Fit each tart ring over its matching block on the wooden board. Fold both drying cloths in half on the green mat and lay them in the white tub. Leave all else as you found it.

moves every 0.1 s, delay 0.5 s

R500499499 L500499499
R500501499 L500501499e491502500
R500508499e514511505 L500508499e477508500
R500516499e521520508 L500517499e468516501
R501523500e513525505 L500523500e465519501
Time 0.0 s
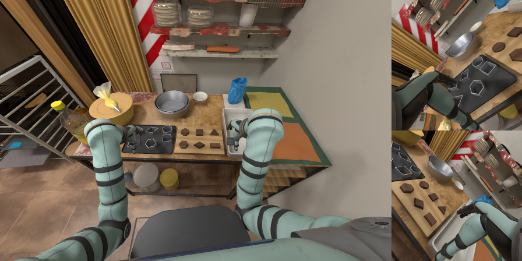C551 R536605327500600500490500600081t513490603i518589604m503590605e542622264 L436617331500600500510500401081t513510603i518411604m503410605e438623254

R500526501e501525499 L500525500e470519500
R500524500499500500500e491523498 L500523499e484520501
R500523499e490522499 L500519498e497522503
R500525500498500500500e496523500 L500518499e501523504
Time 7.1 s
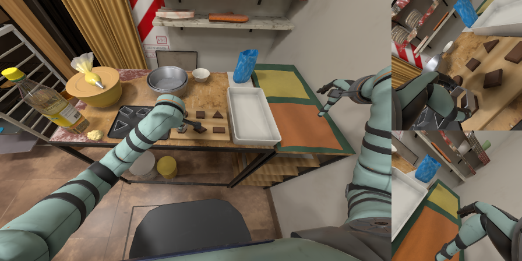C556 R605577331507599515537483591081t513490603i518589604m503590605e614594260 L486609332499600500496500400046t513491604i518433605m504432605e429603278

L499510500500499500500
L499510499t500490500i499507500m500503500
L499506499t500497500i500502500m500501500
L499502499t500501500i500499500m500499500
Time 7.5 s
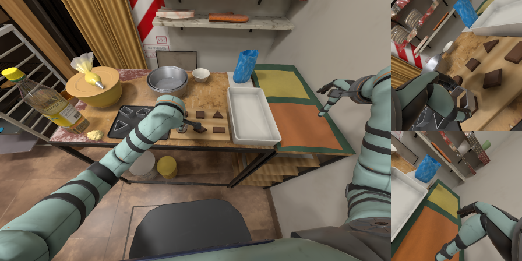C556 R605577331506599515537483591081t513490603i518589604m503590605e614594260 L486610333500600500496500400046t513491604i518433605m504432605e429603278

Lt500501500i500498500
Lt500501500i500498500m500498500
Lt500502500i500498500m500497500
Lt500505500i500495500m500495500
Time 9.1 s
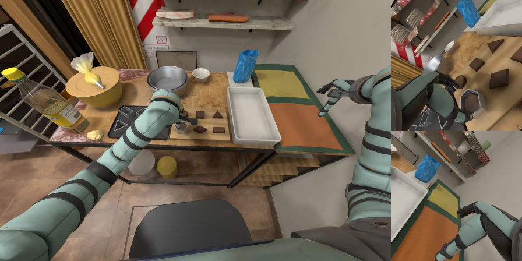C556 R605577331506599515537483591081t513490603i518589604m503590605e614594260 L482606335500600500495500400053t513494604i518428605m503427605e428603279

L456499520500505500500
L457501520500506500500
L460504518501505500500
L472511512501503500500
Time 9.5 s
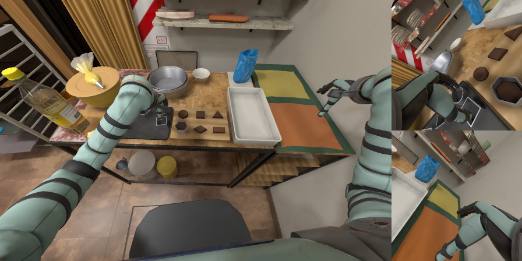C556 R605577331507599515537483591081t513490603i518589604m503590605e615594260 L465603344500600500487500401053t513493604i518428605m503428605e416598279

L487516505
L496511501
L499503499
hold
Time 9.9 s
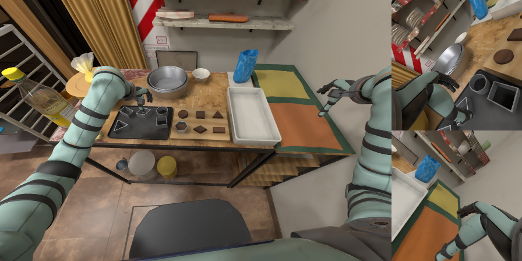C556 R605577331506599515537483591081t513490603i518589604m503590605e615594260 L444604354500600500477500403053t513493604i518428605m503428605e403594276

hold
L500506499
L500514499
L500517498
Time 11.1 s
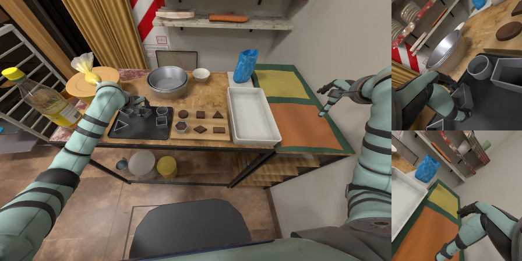C556 R605577331507599515537483591081t513490603i518589604m503590605e615594260 L440618356500600500476500403043t513488604i518434605m503433605e403598271

L500488499t501488498i499509499m500505500
L501477498
L509468495500502500500m500505499
L519464492500504500500
L531474488500505500500
L541487484500507500500
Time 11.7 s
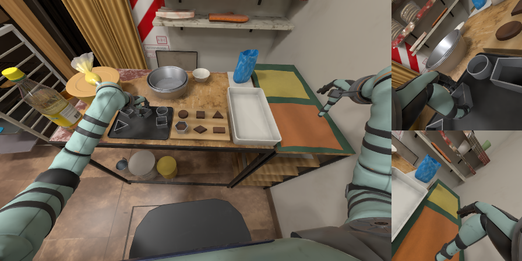C556 R605577331507599515537483591081t513490603i518589604m503590605e615594260 L440618356500600500476500403036t513484604i518436605m503435605e403598271

L545494482500508500500e519504509
L545497482500508500500e522505508
L545498483500508500500e522504508
L545499482499507500500
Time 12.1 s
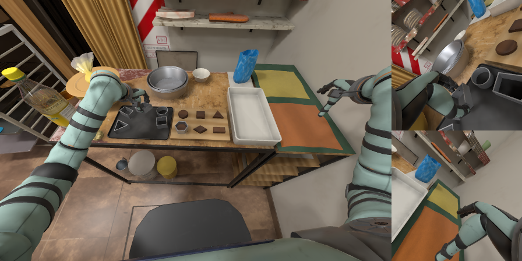C556 R605577331507599515537483591081t513490603i518589604m503590605e615594260 L445606354500600500473500404035t513484604i517437606m503436605e403594275

L545499482499507499500
L545498482500508499500
L545498482500508500500
L545498482500508500500t500488498
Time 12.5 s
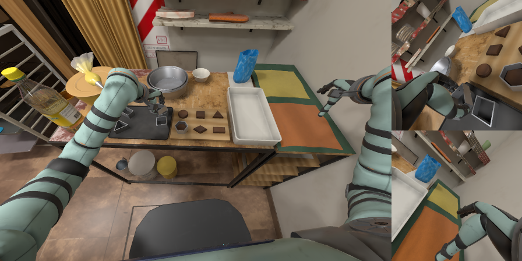C556 R605577331507599515537483591081t513490603i518589604m503590605e615594260 L464603347499600501463500407035t513484604i517437606m503436605e411595279

L542501483500507499500
L537504485500506499500
L524510489500505499500e507497503
L510515495e497499500
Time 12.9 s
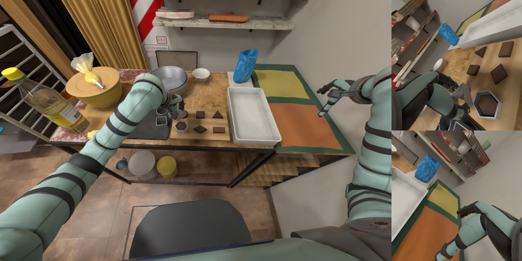C556 R605577331507599515537483591081t513490603i518589604m503590605e615594260 L487603338499600500451500413035t513484604i517437606m503436605e424596284

L502510498
hold
hold
hold
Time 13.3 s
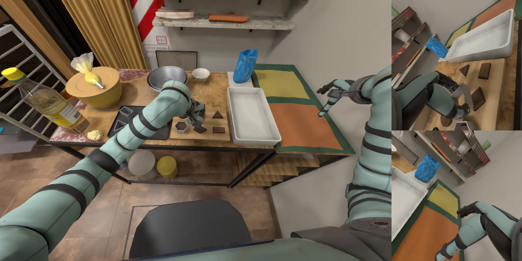C556 R605577331506599515537483591081t513490603i518589604m503590605e614594260 L504604332499600500443500418035t513484604i517437606m503436605e432596285

L499504498
L498509498500501500500
L498510498
L499509498t500491499i500506499m500503500
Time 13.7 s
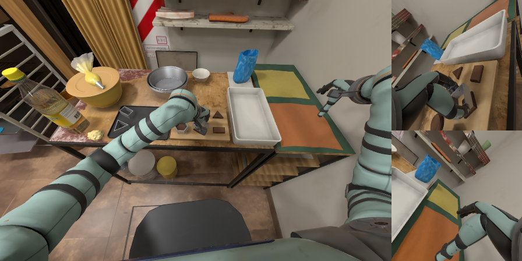C556 R605577331507599515537483591081t513490603i518589604m503590605e614594260 L507609331500600500441500419035t513484604i517437606m503436605e432596285

L499505499t500497500i500502500m500501500
L499502499t500501500i500499500m500499500
Lt500501500i500498500m500499500
Lt500501500i500498500m500498500
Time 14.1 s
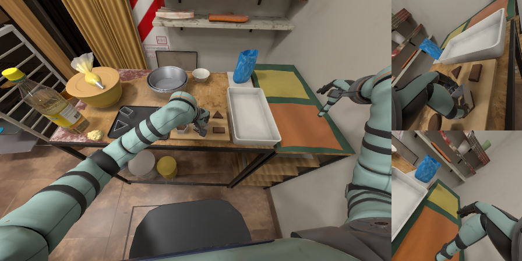C556 R605577331506599515537483591081t513490603i518589604m503590605e614594260 L507611331500600500441500419035t513484604i517437606m503436605e431597284

Lt500502500i500498500m500497500
Lt500505500i500495500m500495500
Lm500497500
Li500497500
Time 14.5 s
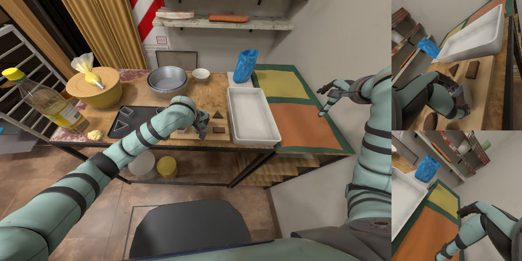C556 R605577331506599515537483591081t513490603i518589604m503590605e614594260 L507614331500600500441500420037t512486605i517436606m503436605e430598283

L499496499
L499488499
L497478500t500502500i500498500m500497500
L487473506500502500500t500508500i500492500m500491500
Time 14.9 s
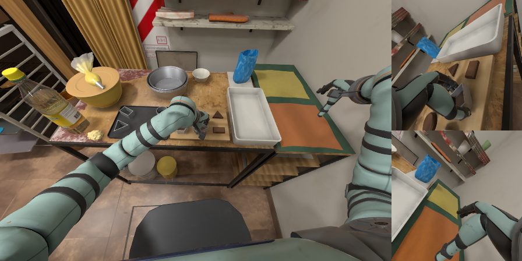C556 R605577331506599515537483591081t513490603i518589604m503590605e614594260 L507615331500600500441500420045t512489605i518432606m503431605e430598283

L476473513500505500500t500509500i500491500m500491500
L466483519500507500500
L459493523500508500500
L456498524500508500500
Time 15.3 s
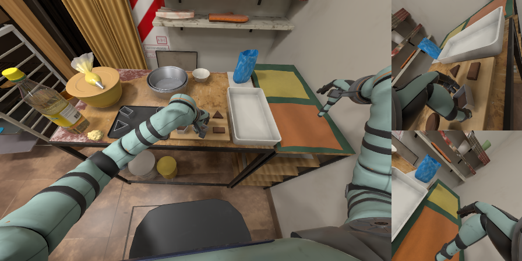C556 R605577331506599515537483591081t513490603i518589604m503590605e614594260 L506611331500600500441500420048t512491605i518430606m503431605e431598284

L456499524500508500500e480497496
L457499523500508500500
L458499523501508500500
L458501523501508500500
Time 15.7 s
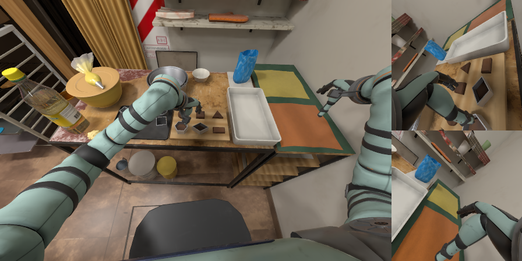C556 R605577331506599515537483591081t513490603i518589604m503590605e614594260 L495603338500600500434500425066t512500605i518421606m503422605e424592287

L461505521500508500500
L474512514500505500500
L488517506
L495511501501500501500
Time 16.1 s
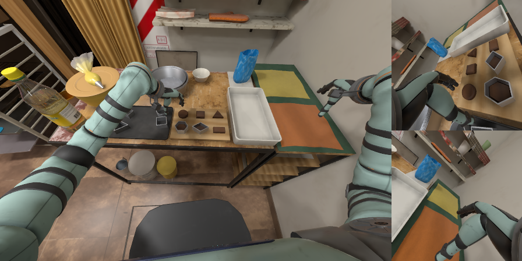C556 R605577331506599515537483591081t513490603i518589604m503590605e615594260 L473603351500600500424500435067t512501605i518421606m503421605e412589285

hold
hold
hold
L499507499
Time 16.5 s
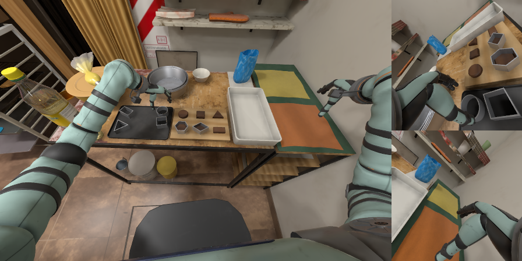C556 R605577331507599515537483591081t513490603i518589604m503590605e615594260 L462607357501600499419500441067t512501605i518421606m503421605e410587285

L499515499
L499517499
L499516499t501498500i500501500m500503500
L499510499t501493500i500507500m500508500
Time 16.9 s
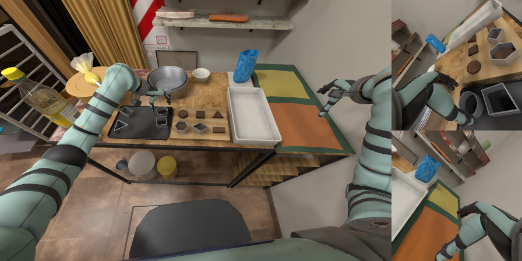C556 R605577331506599515537483591081t513490603i518589604m503590605e615594260 L461609358500600500419500441067t512501605i518421606m503421605e410588284

L499503499t500489500i500510500m500512500
Lt500490500i500510500m500510500
Lt500492500i500504500m500505500
Lt500503500i500500499m501500500
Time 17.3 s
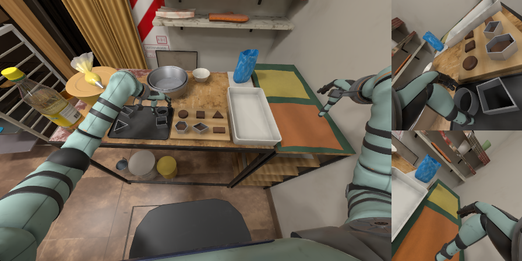C556 R605577331506599515537483591081t513490603i518589604m503590605e615594260 L461616358500600500419500441067t512501605i518421606m503422605e411591283

Lt500497500i500501500m500502500
L500497499t500492499i500505499m500504499
L500488499t500487499i500507500m500505499
L501478498
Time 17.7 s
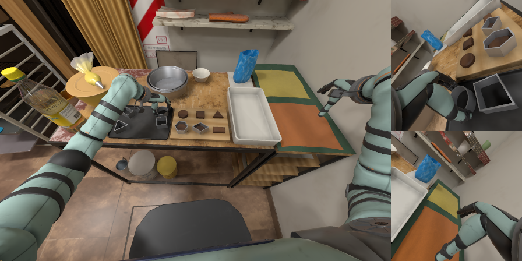C556 R605577331506599515537483591081t513490603i518589604m503590605e615594260 L461618358500600500419500441050t513493605i518430606m503431606e411592282

L508469497t500487499i500508499m500507499e503489509
L518464495
L531473493t501487499
L540487492m501506499
L543497491
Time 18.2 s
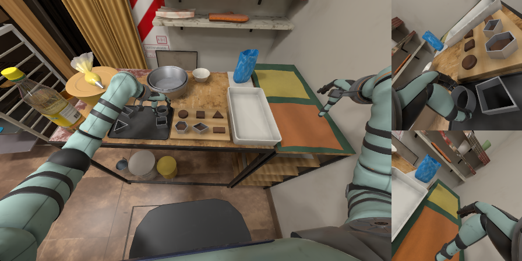C556 R605577331506599515537483591081t513490603i518589604m503590605e615594260 L462615358500600500419500441048t513492605i518432605m503431606e411591282

L539504491
L525510494
L510514497
L502510498
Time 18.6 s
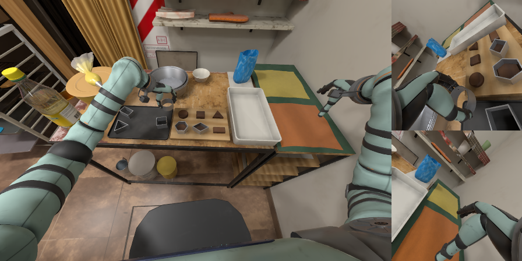C556 R605577331507599515537483591081t513490603i518589604m503590605e615594260 L472604356499600500419500441048t513492605i518432605m503432606e414587287

L500502498
hold
hold
L499504499
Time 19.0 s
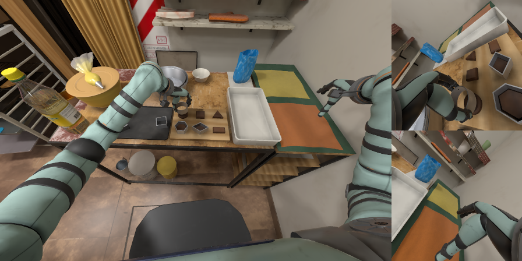C556 R605577331506599515537483591081t513490603i518589604m503590605e614594260 L486607353499600500419500441048t513492605i518432605m503432606e421588289

L498509500
L498510499
L499510499t500490499i499505500m500504499
L500506499t500497500i500502500m500502500
L500502499t500501500i500499500m500499500e504504499
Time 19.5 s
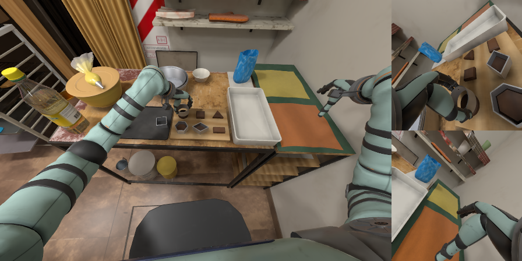C556 R605577331506599515537483591081t513490603i518589604m503590605e615594260 L487609353500600500419500441048t513492605i518432605m503432606e422589288

Lt500501500i500499500m500499500e504503499
Lt500501500i500498500m500498500
Lt500502500i500497500m500497500
Lt500505500i500493500m500493500
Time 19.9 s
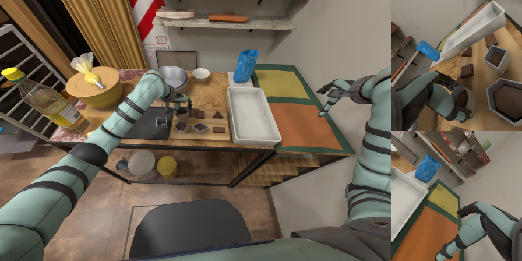C556 R605577331506599515537483591081t513490603i518589604m503590605e615594260 L487614353500600500419500441048t513493605i518432605m503432606e423591287

hold
Lt500502500
L499496499
L499487498
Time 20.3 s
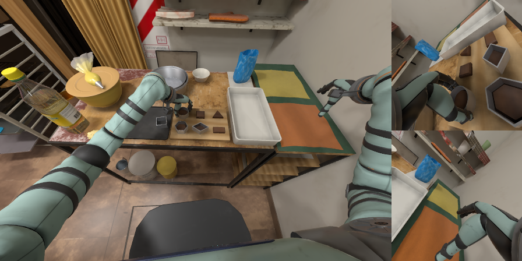C556 R605577331506599515537483591081t513490603i518589604m503590605e615594260 L487615353500600500419500441051t513495604i518431605m503430606e424592286

L496477498t500497500i500503500m500503500
L483473500500497500500t500495500i500505500m500505500
L468474501500495500500t500495500i500506500
L457484501500493500500t500495500m500505500
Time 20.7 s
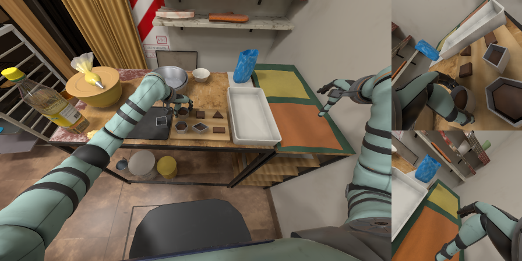C556 R605577331506599515537483591081t513490603i518589604m503590605e615594260 L487615353500600500419500441062t513499605i518424605m503424606e424592286

L450494501500491500500t500499500i500501500m500501500
L448498501499491500500t500494500i499504500m500502499
L448499501499491500500t500499500i500501500m500501500e476501486
L448499502500491500500t500495500i500504500m500503500e478502485
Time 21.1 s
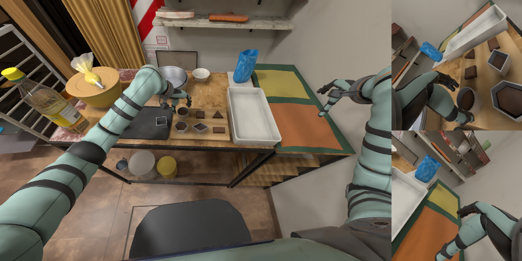C556 R605577331506599515537483591081t513490603i518589604m503590605e614594260 L482605353500600501421500439055t513495605i518428605m503427606e417588288

L449499501500491500500t499500500i500499500m500501500e478499485
L449499501500491500500e479497486
L449499501500491501500t500501500e481497487
L449501501500491501500e484497488
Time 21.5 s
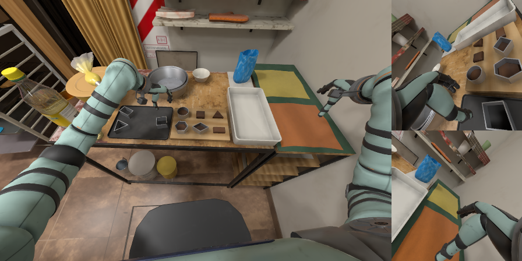C556 R605577331506599515537483591081t513490603i518589604m503590605e615594260 L463603354500600500428500430049t513492605i518430605m503430605e408587284

L453504502500491500500
L468512501500494500500
L484517499500497501500
L495511499
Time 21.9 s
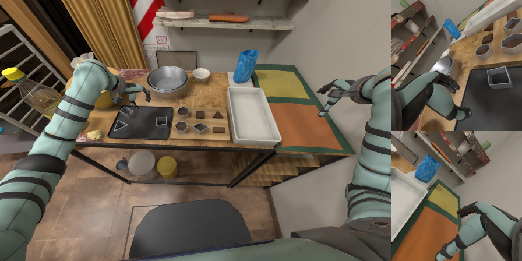C556 R605577331506599515537483591081t513490603i518589604m503590605e615594260 L440603355500600500439500421045t513490605i518432605m503431605e397587277

hold
hold
L500499499
L500500499
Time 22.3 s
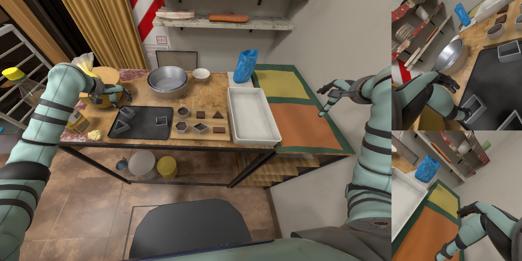C556 R605577331507599515537483591081t513490603i518589604m503590605e615594260 L421606357500600500449500414046t513490605i518431605m503431605e392587271

L500507499
L500514499
L500517499
L501516499t500497500i500503500m500503500
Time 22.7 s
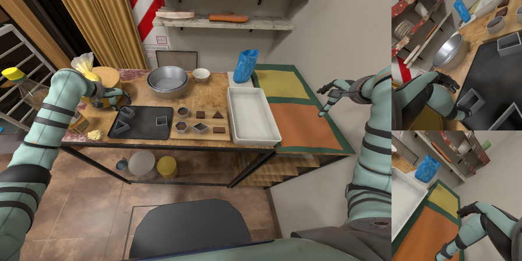C556 R605577331507599515537483591081t513490603i518589604m503590605e615594260 L419609357500600500450500414046t513490605i518431605m503431605e391588270

L501511499t500492500i500508500m500508500
L500504499t500488500i500512500m500512500
Lt500494500i500506500m500506500
Lt500496499m500500499
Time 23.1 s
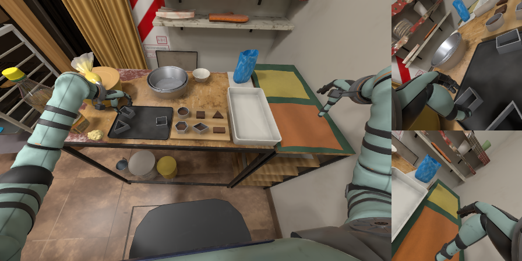C556 R605577331507599515537483591081t513490603i518589604m503590605e615594260 L419613357500600500450499414046t513490605i518431605m503431605e392590269

Lt501492498i500503499m500500499
Lt501488497i500506498m500502499
L500497499t501490498m500504499
L500487499t500489498i500509498m500506499
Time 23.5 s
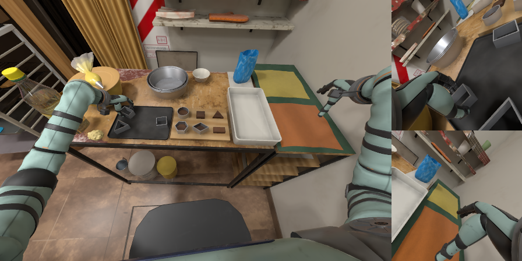C556 R605577331507599515537483591081t513490603i518589604m503590605e615594260 L420619357500600500449500414033t513484605i518438605m503438605e393592268

L501475498
L511466496500499500500
L523464494500497500500i499507499m501504499
L536475491500495499500e507498509
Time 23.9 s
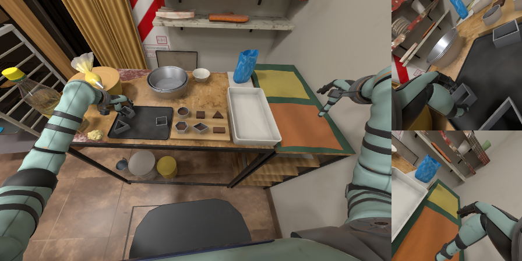C556 R605577331507599515537483591081t513490603i518589604m503590605e615594260 L420619357500600500449500414030t513481604i518439605m503438605e393592268

L546489488500494499500e513506508
L550496487500494500500e515507509
L550498488500494500500e518507511
L550498488500494500500e521506513
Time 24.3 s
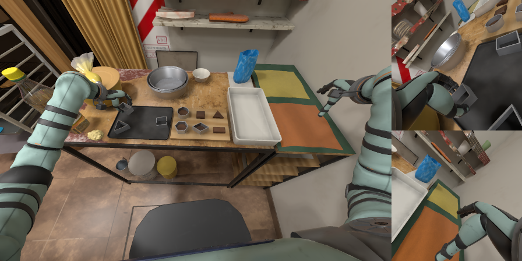C556 R605577331507599515537483591081t513490603i518589604m503590605e615594260 L422609356499600500450500413029t513482604i518440605m503440605e392589270

L550498487500494499500e524505513
L550498487500493499500e527505514
L549498487500493499500
L549498487500494499500
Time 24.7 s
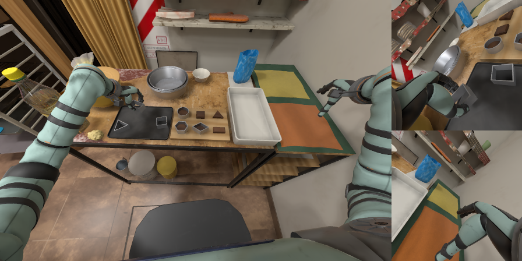C556 R605577331507599515537483591081t513490603i518589604m503590605e615594260 L444603351499600500459500409029t513482604i517440605m504439605e398590275

L549499487500494500500
L550499487500494500500
L549498487500494499500
L549498486500494499500
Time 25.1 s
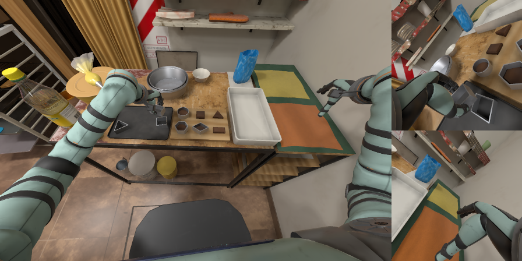C556 R605577331507599515537483591081t513490603i518589604m503590605e615594260 L463603346500600500468500405029t513482604i517440605m504439605e406592280

L550498486500494500500e538487514
L549498486500494500500e532473519
L548498487500494499500e531469518
L546500488500494499500e537478510
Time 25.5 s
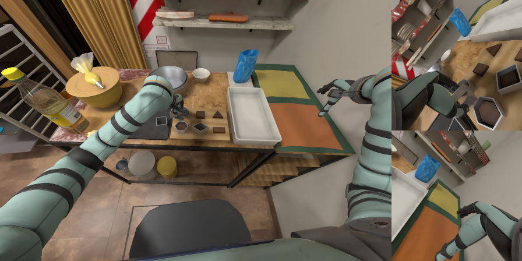C556 R605577331507599515537483591081t513490603i518589604m503590605e615594260 L486603341500600500477500403029t513482604i517440605m504439605e422592286

L541503489500494499500e540490501
L527510492501496499500e527499497
L513515495
L503510498t502488498m499504499
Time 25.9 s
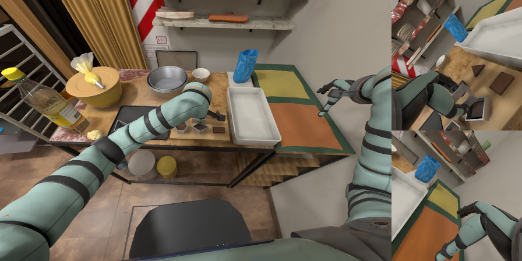C556 R605577331507599515537483591081t513490603i518589604m503590605e614594260 L508603335499600500487500401029t513482604i517440605m504439605e439587292

L499502499500500500500
hold
hold
L499504498500501500500
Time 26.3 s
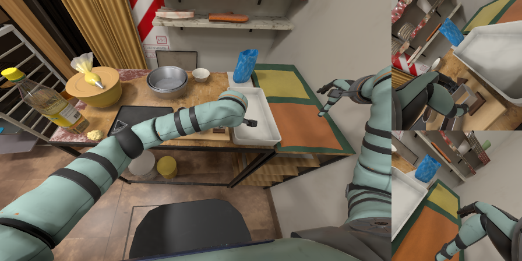C556 R605577331506599515537483591081t513490603i518589604m503590605e614594260 L526606331499600500495500400029t513482604i517440605m504439605e453581294

L499509498500502500500
L498510499
L498510499t500491498i500506499m501503499
L499506499t500497500i500502500m500501500
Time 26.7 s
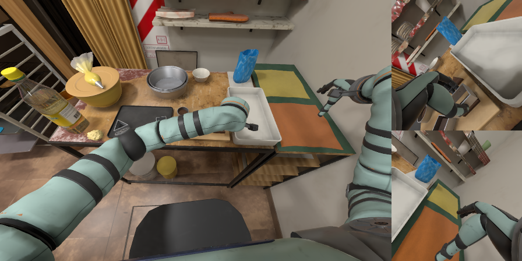C556 R605577331507599515537483591081t513490603i518589604m503590605e615594260 L527609331500600500496500400029t514482605i517440605m503440605e454582293

L500501499t500501500i500499500m500499500
Lt500501500i500499500
Lt500502500i500498500m500498500
L499499499t500502500i500498500m500497500
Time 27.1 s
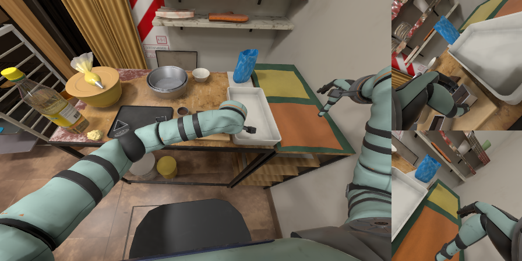C556 R605577331506599515537483591081t513490603i518589604m503590605e614594260 L527613331499600500494500400029t514482605i517440605m503440605e453584292

Lt500505500i500495500m500495500
Li500496500
Lt500503500
L499497499
L499488499
